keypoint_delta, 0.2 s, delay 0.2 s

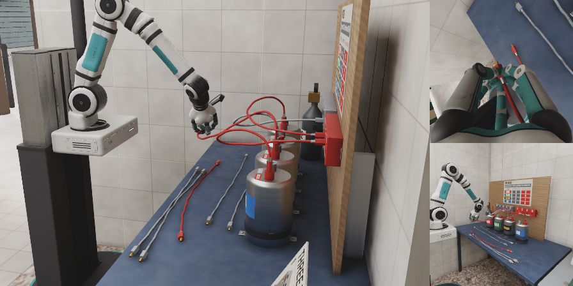R -35 447 1644, 11 79 61, -28 61 -74, 12, tips 0 -13 145, 12 -4 146, 9 12 146, -9 12 146, -13 -4 146. Base. Camera 635, 0 29 96, 100 0 0

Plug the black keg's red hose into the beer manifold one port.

R417455414567506459564492484t500510494i484506490m490485489r511484489l518506489 B500500500
